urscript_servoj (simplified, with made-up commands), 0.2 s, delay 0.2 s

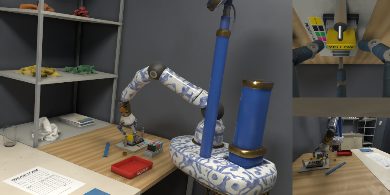R joints -39 57 -25 86 -13 42 43, 595 87 94, 18 -46 -87, 97 -8 25, 65, tips 0 -41 147, 36 20 147, -35 21 147. Torso joints 524. Base. Camera -920 1199 687, 77 -61 -19, -60 -79 10
servoj([-0.6862, 0.9903, -0.4410, 1.5016, -0.2335, 0.7395, 0.7431])
rq_move(138)
set_thumb([0.000, -0.041, 0.147])
set_index([0.036, 0.020, 0.147])
set_middle([-0.035, 0.021, 0.147])
set_torso([0.524])
set_base([0.000, 0.000, 0.0000])

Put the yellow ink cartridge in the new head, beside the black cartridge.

servoj([-0.6805, 1.0095, -0.4401, 1.5009, -0.2332, 0.7183, 0.7474])
set_index([0.036, 0.021, 0.147])
set_middle([-0.035, 0.020, 0.147])
